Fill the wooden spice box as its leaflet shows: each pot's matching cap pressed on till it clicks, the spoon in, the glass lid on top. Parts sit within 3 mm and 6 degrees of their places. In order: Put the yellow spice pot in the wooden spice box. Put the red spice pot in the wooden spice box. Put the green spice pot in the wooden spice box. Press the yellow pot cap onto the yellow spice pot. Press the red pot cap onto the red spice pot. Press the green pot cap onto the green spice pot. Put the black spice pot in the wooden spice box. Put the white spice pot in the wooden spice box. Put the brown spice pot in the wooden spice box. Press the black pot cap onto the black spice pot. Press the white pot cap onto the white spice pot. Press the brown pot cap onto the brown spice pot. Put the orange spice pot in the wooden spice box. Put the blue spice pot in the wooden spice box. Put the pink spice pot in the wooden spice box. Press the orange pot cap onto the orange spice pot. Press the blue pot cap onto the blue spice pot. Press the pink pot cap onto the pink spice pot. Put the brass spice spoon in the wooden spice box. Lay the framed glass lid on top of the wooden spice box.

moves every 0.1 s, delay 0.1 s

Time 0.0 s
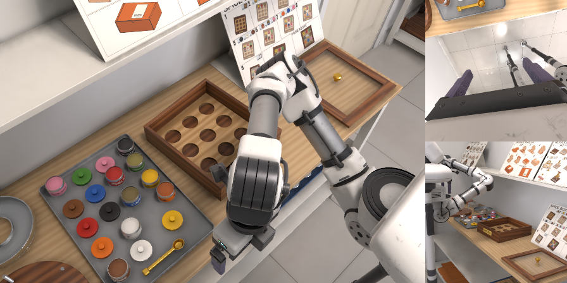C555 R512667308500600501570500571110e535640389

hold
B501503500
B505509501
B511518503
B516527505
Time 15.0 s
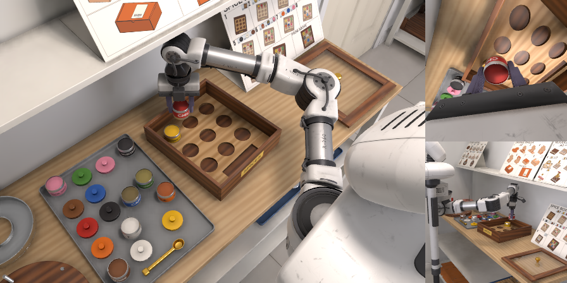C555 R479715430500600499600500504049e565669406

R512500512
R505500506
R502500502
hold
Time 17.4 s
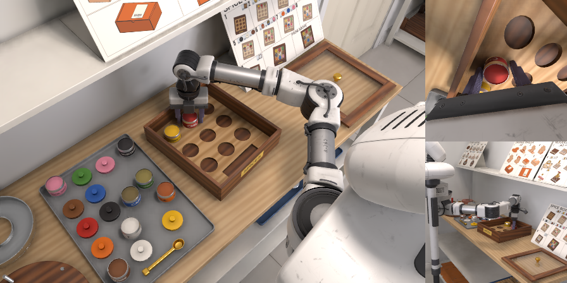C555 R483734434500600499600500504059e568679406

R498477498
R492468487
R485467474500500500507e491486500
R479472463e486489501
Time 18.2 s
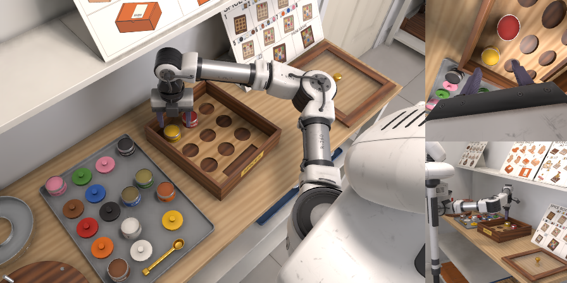C555 R470717412500600500600500504066e558670406

R472499452
R472506452
R474511455
R479516463
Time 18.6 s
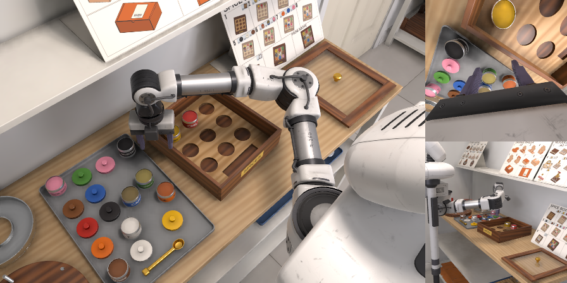C555 R459718392500600500600500504066e545669406

R484517472
R489515481
R494511489
R497506495
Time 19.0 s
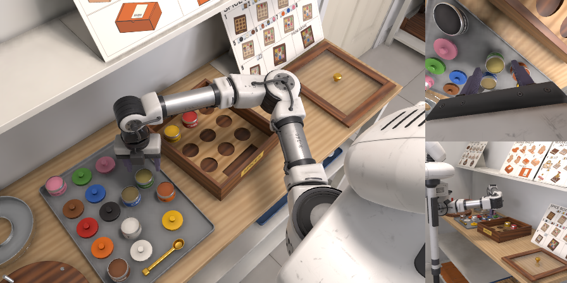C555 R452724382500600500600500504066e539671406

hold
hold
hold
hold
R500511501
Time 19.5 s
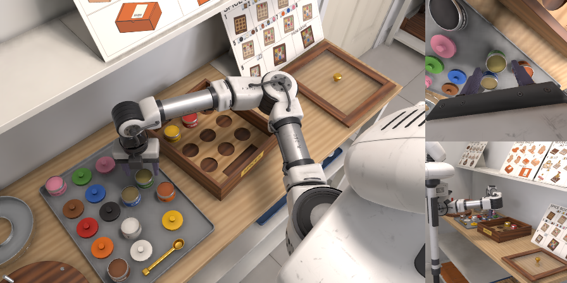C555 R452725381500600500600500504066e538671406

R500521501
R500524501
R500519500500500500460
R500512500500500500460
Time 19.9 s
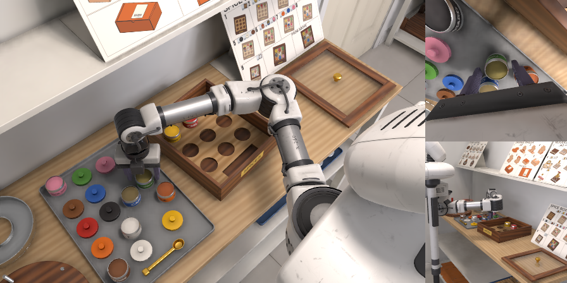C555 R452734381500600500600500504066e539675406

R500506500500500500460
hold
R500501500
R500500500500500500460
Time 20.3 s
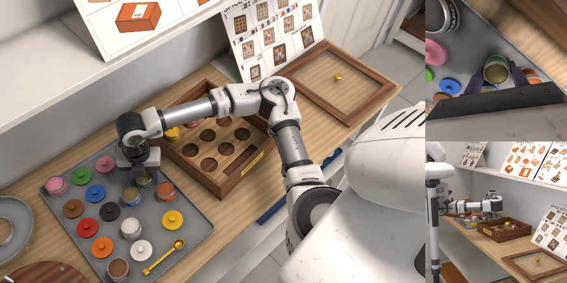C555 R452735381500600500600500504049e539676406

R500500500500500500490
R500500500500500500490
R500500500500500500490
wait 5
R500489500
R501477501
R505464507
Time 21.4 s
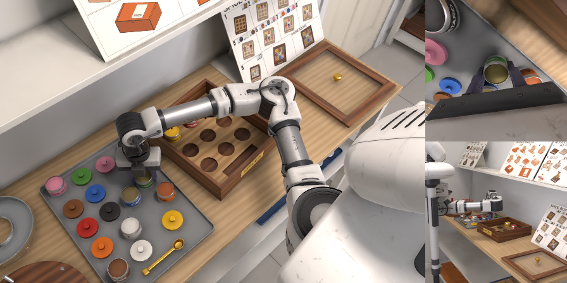C555 R452732381500600500600500504049e539674406

R509458514
R517462526
R523473535
R527483542
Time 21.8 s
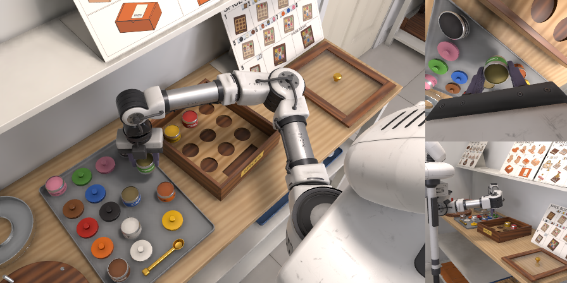C555 R457717389500600500600500504049e547667406

R528489544
R529493545
R529497544501500500500
R529499545
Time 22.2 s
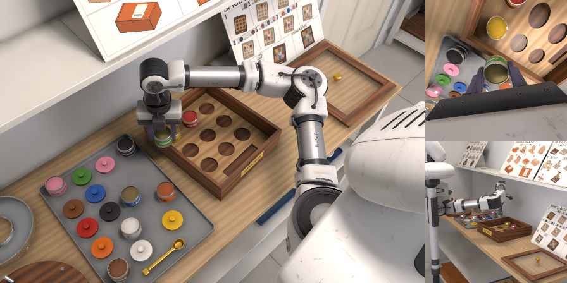C555 R469713407500600499600500504049e560668406

R529500545
R530502545
R530503545
R529503545
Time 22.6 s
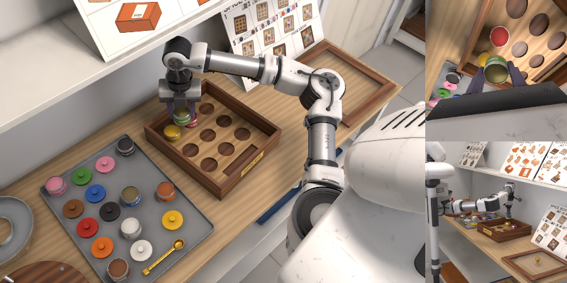C555 R481713426500600500600500504049e569669405

R528503543
R524502537
R519502530
R514501521
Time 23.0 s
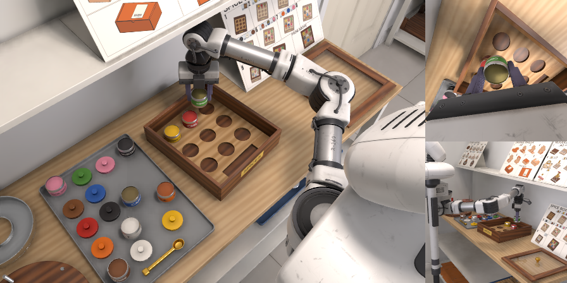C555 R492714442500600499600500504049e572670404

R510501514
R505500507
hold
hold
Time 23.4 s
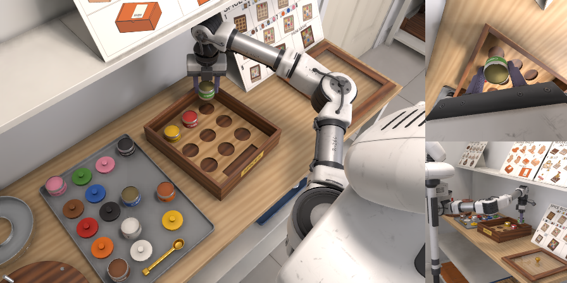C555 R496715448500600500600500504049e573671404

hold
hold
R499509500
R499519500
R499528500
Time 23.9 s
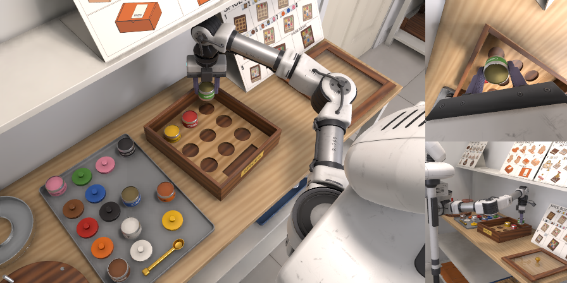C555 R496718448500600500600500504049e573672404

R500531501
R500529500
R500523500
R500517500
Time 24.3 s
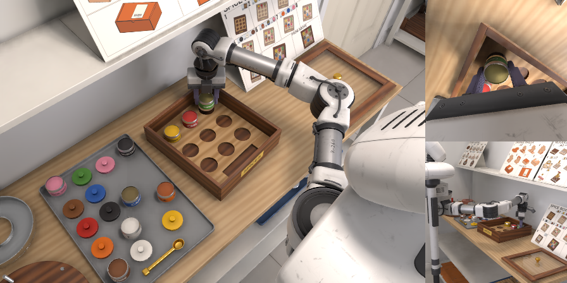C555 R496730448500600500600500504049e574678405

R500512500
R500507500
R500505500500500500510
R500503500500500500509
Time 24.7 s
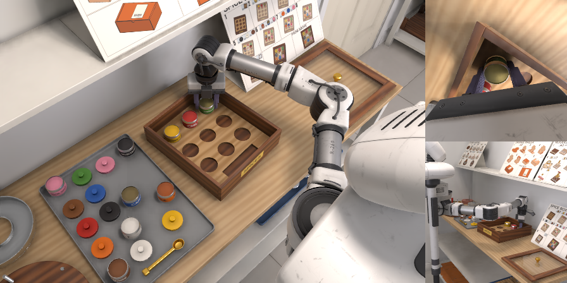C555 R496734448500600500600500504049e574680405

hold
hold
hold
hold
R500488499
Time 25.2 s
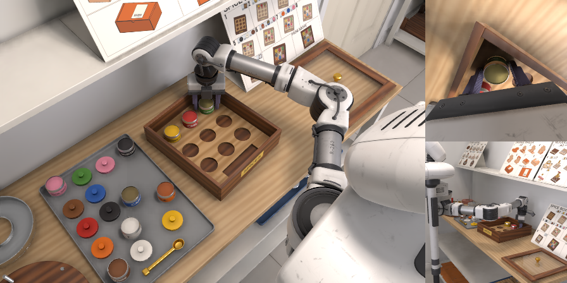C555 R496734448500600500600500504058e574680405

R499476496e501492499
R496466484
R493465469500500500473
R490471457
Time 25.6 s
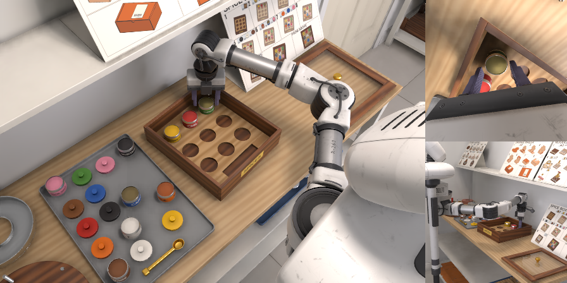C555 R494724443500600500600500504058e575675404

R489480450
R488488447
R488493445
R488496445
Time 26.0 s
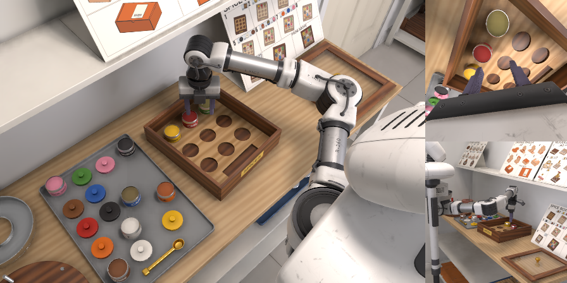C555 R490716423500600501600500504050e577671403

R487499445
R487501444
R487503444
R488504445
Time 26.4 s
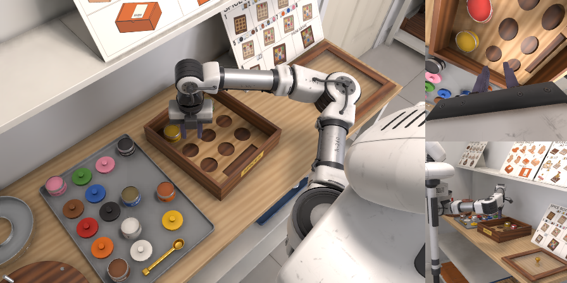C555 R484716400500600501600500504031e573669404

R487505445
R487507446
R488509446
R488511446
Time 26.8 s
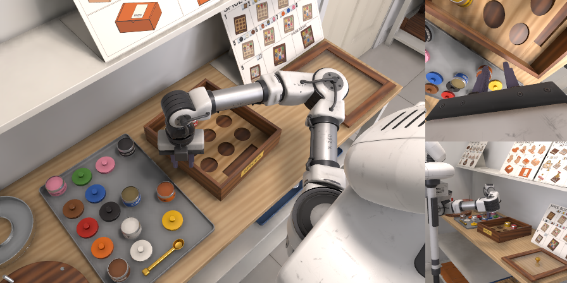C555 R479718377500600501600500504031e563667405

R488511447499500499500
R490511455
R492511465
R495509476
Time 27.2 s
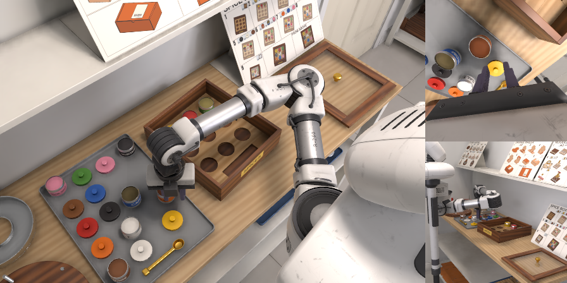C555 R475723357501600500600499504031e548666406

R497506484
R498503492
hold
hold
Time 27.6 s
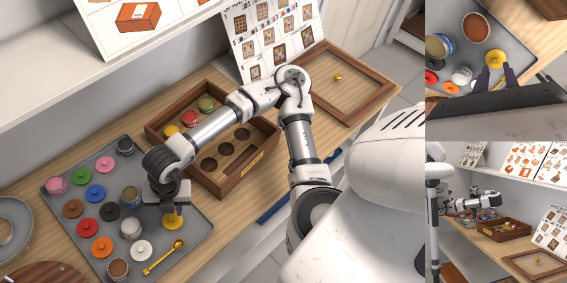C555 R473725351500600500600500504031e545666406

hold
hold
R500507501e499508501
R499514501
R499520501
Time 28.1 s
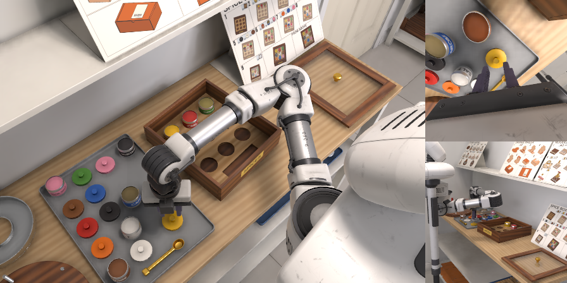C555 R473727351500600500600500504031e545669406

R500521500
R501518500
R500513500500500500469
R499507500
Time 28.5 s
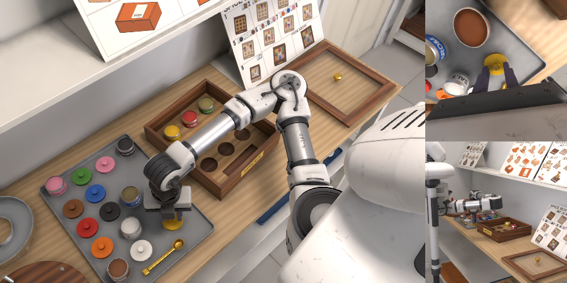C555 R473735351500600500600500504031e544672407

R500504500
hold
hold
hold
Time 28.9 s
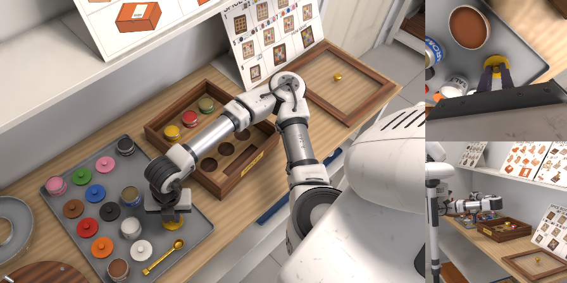C555 R473736351500600500600500504015e544672407

hold
hold
R500489501
R500477503
R499467512
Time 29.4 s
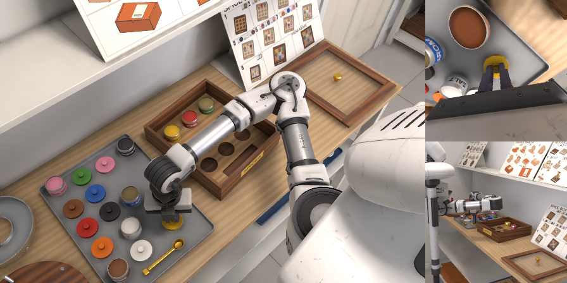C555 R473733351500600500600500504015e545670406

R498463523
R498467535
R498476544
R498485549
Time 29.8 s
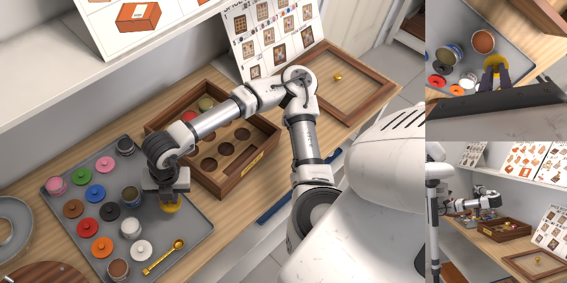C555 R473720362500600499600500504015e552666406

R497489550
R497493551501500501500
R497496552
R498498552
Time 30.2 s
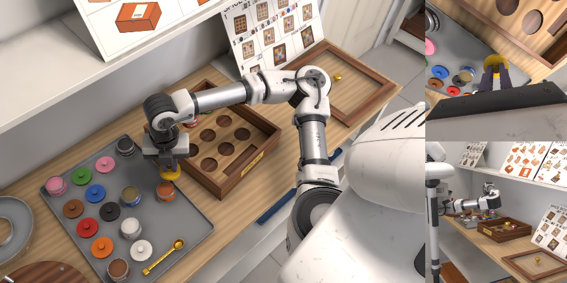C555 R471715384500600499600500504015e559667406

R498499552
R497501552
R497502550
R497502543
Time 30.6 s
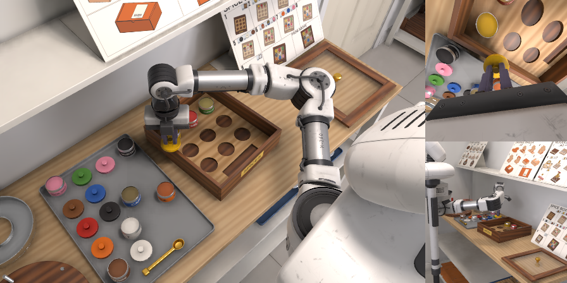C555 R471715405500600499600500504015e560669406

R498501535
R498501524
R499500516
R500500508
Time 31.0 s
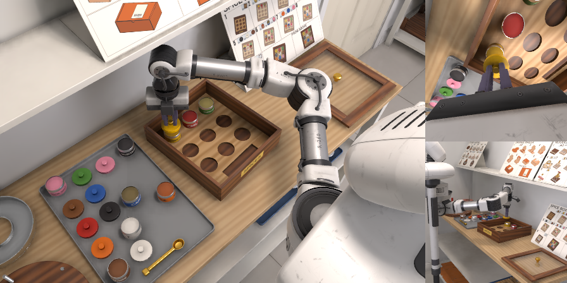C555 R470716418500600500600500504015e558670406

hold
hold
hold
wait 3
R499511500
